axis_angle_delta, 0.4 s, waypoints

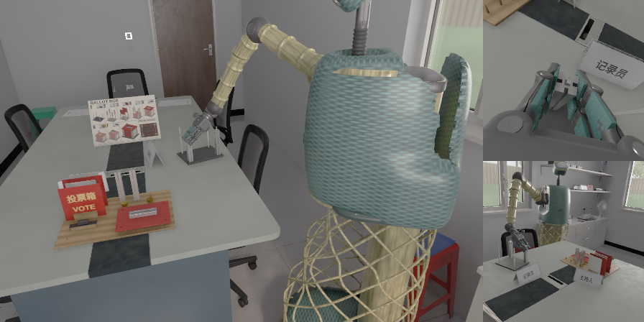R 854 -450 141, 53 53 -66, 70 -71 0, 23. Base. Camera 115 1123 780, 25 -88 -41, -97 -26 -3

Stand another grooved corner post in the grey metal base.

position: 0.0 0.1 -0.1; rotation: -0.04 0.98 0.21 0.2; gripper: 4.1
base: 0.0 0.0 0.0
